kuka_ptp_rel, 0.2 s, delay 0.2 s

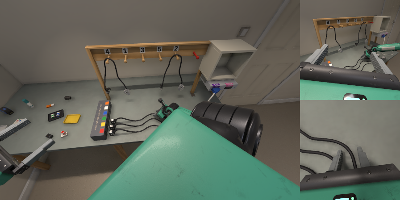R joints -26 38 6 100 -135 37 -12, 441 -486 20, 63 9 -77, 15 -99 1, 38. L joints 15 18 -6 130 86 -69 139, 471 70 471, 24 -97 -7, -96 -23 -16, 110. Torso joints 775. Camera 107 -58 803, 45 -48 -75, -73 -68 0

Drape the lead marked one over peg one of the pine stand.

R: PTP_REL {A1 0.05, A2 0.06, A3 -0.06, A4 -0.09, A5 0.20, A6 -0.09, A7 -0.10}
R: GRIP(0.0)
